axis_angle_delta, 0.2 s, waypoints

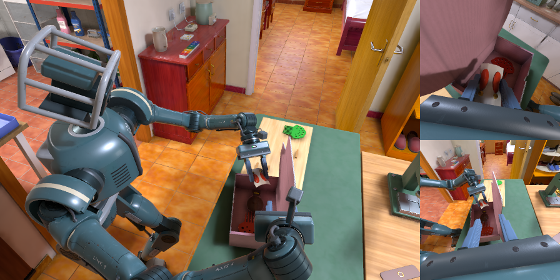R 585 -167 1169, 5 86 -50, 99 2 13, 39. L 549 95 969, 30 -73 -61, -93 -38 0, 43. Base. Camera 491 -570 1720, -13 74 -66, 99 15 -2

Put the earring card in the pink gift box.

right position: 3.1 3.5 -0.5; rotation: -0.98 -0.21 0.02 1.3
left position: -0.3 -8.6 -1.5; rotation: 0.00 0.00 -1.00 16.8; gripper: 4.2
base: 0.0 0.0 0.0
